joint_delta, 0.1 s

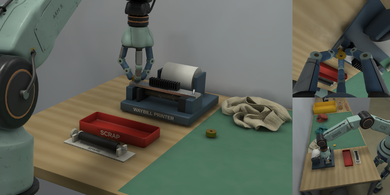R joints 11 43 59 2 68 91, 604 -124 95, -2 -1 -100, -22 -97 1, 21, tips 0 -18 147, 15 10 146, -16 9 146. Torso joints 209. Base. Camera -737 -372 519, 93 15 -34, 17 -98 4

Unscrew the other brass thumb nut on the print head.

R500498502501499230485t500515493i483487489m519489489 B500500500
